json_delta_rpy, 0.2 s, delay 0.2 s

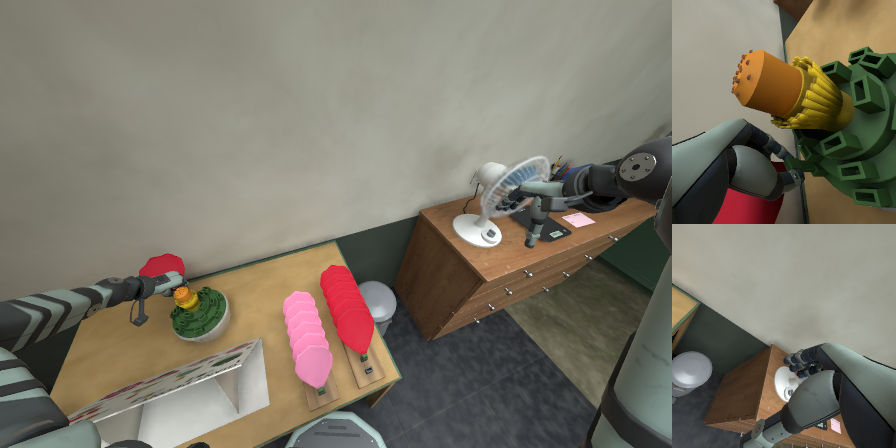R 454 -331 521, 0 0 -100, 100 0 0, 81, tips 13 -10 103, 18 89 104, 3 90 105, -11 90 102. L 481 527 149, 15 18 -97, -81 59 -2, 4, tips 13 -29 104, 13 -52 105, 5 -38 53, -8 -36 47. Base. Camera 135 5 825, 71 2 -71, 3 -100 0

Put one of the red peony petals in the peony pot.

{"left": {"position": {"x": 0.0, "y": 0.1, "z": -4.5}, "grip": 0.00}}
